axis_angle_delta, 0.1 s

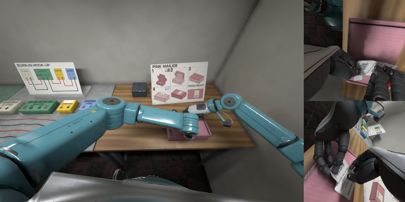R 450 -175 998, 15 6 -99, 10 99 7, 13, tips 15 33 125, 21 61 126, 4 61 126. L 399 -195 984, 69 -56 -45, 50 -8 86, 0, tips 15 -43 124, 22 -53 125, 4 -52 125. Base. Head 6 48. Camera 108 8 1500, 66 7 -74, 11 -99 0

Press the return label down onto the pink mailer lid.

right position: 0.0 0.0 -1.1; thumb: 0.0 0.0 0.0; index: 0.0 0.0 0.0; middle: 0.0 0.0 0.0
left position: 0.0 0.0 0.0; rotation: -0.43 -0.80 0.43 0.1; thumb: 0.0 0.1 0.0; index: 0.0 -0.2 0.0; middle: 0.0 -0.1 0.0
base: 0.0 0.0 0.0
head: -0.1 0.1
